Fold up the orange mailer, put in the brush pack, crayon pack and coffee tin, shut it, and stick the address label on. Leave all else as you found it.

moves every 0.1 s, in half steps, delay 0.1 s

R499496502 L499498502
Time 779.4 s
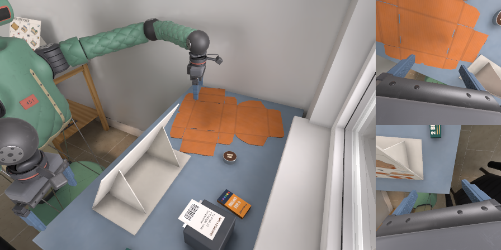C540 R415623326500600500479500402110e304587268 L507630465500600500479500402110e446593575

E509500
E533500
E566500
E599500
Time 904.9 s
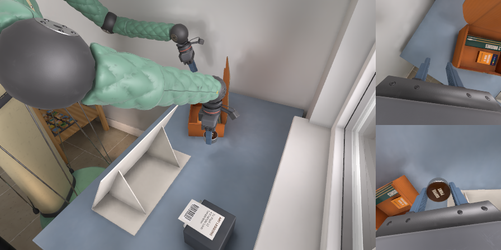C540 R517648415500600500471500404054e452530329 L506637523534594496489500401040e381587595

R488496612502490500500e534522585
R488496608500490500500e532522589
R490496606500490498500e531522593
R492496608500490498500e527522596
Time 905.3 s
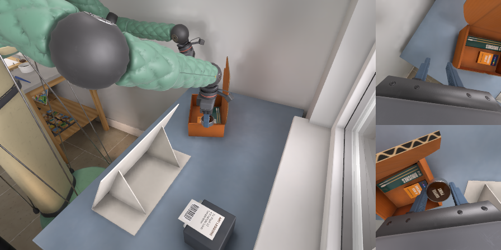C540 R515648440499600500478500402054e459533346 L506637523534594496489500401040e381587595

R492496608502490500500e523522596
R494498607502490500500e519522598
R492496610500490500500e516522603
R492494610500490498500e514520607
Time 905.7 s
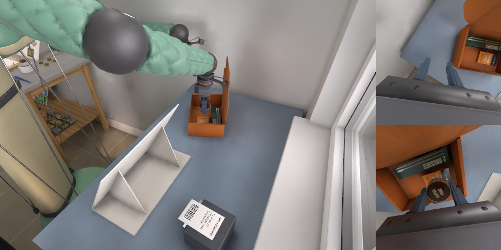C540 R514648464499600500486500401054e463536365 L506637523534594496489500401040e381587595

R492496606500490498500e508522606
R493496581e504518586
R494496537502498500500
hold
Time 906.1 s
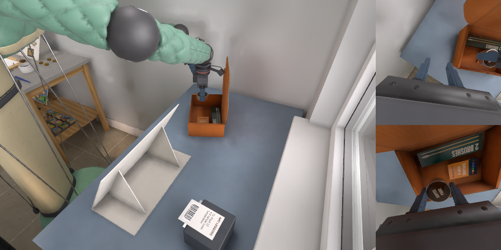C540 R513648484500600500491500400054e465538380 L506637523534594496489500401040e381587594

hold
hold
hold
hold
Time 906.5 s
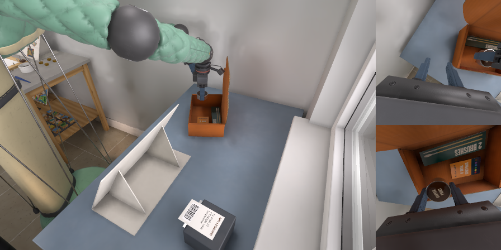C540 R513648484500600501492501400054e465538379 L506637523534594496489500401040e381587595

L496498502
hold
L498496498
hold
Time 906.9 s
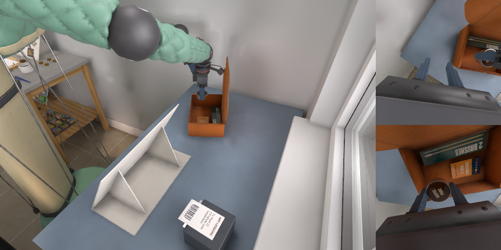C540 R512648484500600500492500400054e465538379 L505637523534594496489500401040e381587595

hold
R500522498
R500548498
R498558496498500498500
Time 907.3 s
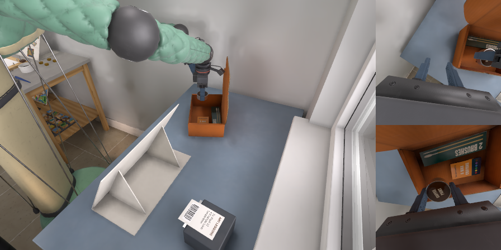C540 R513652484499600501492500400054e464542381 L506637523534594496489500401040e381587595

R500556496e486536540
R496558498e484538540
R498552498e482540538
R498544496e484538534
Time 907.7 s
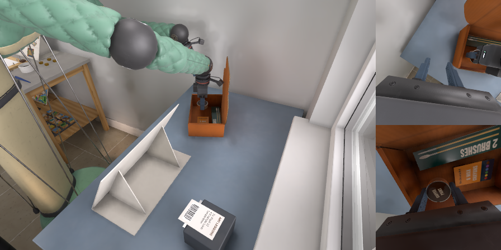C540 R513666484500600499492499400054e461548387 L506637523534594496489500401040e381587595

R500532498e485530532
R510516497
R518502496500498500510
R514498496
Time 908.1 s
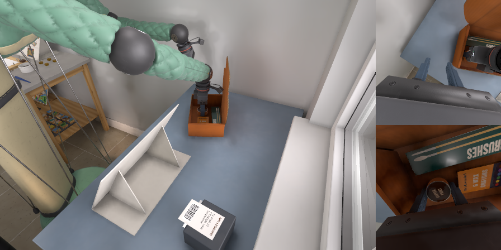C540 R515672484500600500492500400054e459551390 L506637523534594496489500401040e381587595

hold
hold
hold
hold
R498492498
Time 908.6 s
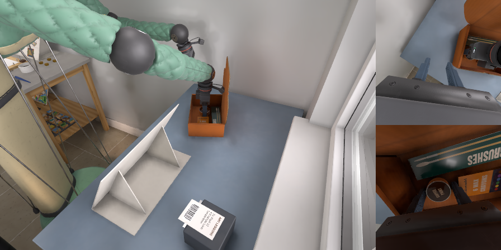C540 R516672484500600499493499400064e459552390 L506637523534594496489500401040e381587595

R498466498
R498440498 L500494496502502500500
R498428498e515466490 L508476479506514501500
R498428498e515466492 L516458462508528501504
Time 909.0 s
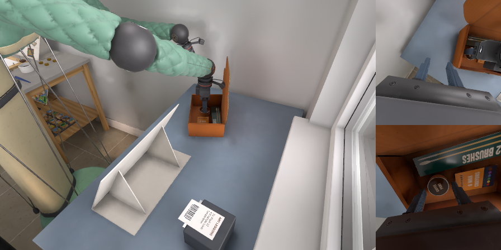C540 R516662484500600499493500400064e462546385 L506635521534594496485502401040e383587594

R500428498e513468494 L519450458510534501500
R497434492500500500494e511472489 L519452458510536501506
R495456458500500496500e504478461 L519450456510536503500
R497482416499500492493e496488432 L519450456510536503500
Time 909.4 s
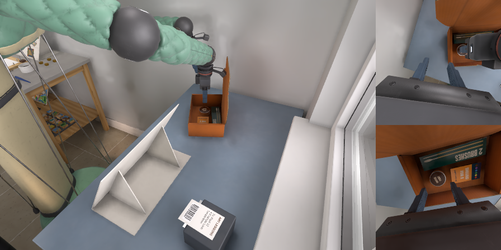C540 R515649477503600499492499400051e465537377 L512624511531595495456509411046e394582592

R497494398501502490500e491490419 L519450454510536501500
R496494396501500490495e489488421 L519450454510534501505
R497494398499500490500e488490429 L519448456510534503500
R495494400499500490494e484492429 L519450458510536503500
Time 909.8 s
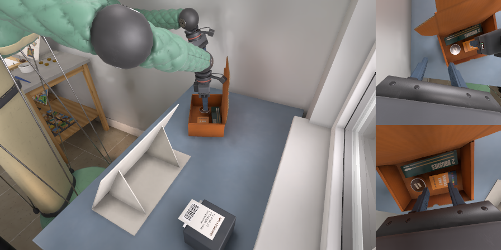C540 R515648458510600499492500400046e463533357 L516615503529596494436515424051e405576589

R495496400499500490500e480492428 L521450457510536501500
R496494408499500492500e481492438 L519452458510534501504
R498496442 L517452458510534501500
R498496482500500498500 L519452458510534501500
